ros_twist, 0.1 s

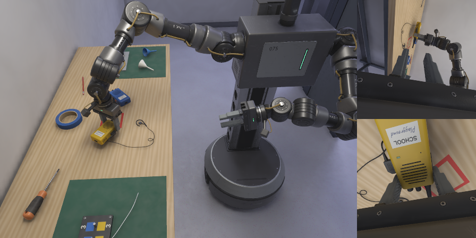R 286 -747 47, 0 2 -100, -52 -85 -1, 58. L 382 -294 142, -1 -97 -24, -2 -24 97, 30. Camera 1057 -477 820, -72 2 -70, 4 100 -2

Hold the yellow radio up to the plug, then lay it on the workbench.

right_twist: {linear: {x: -0.007, y: -0.034, z: -0.079}, angular: {x: -0.02, y: -0.01, z: -0.06}}
right_gripper: {position: 0.048}
left_twist: {linear: {x: 0.000, y: 0.000, z: 0.000}, angular: {x: 0.00, y: 0.00, z: 0.00}}
left_gripper: {position: 0.030}
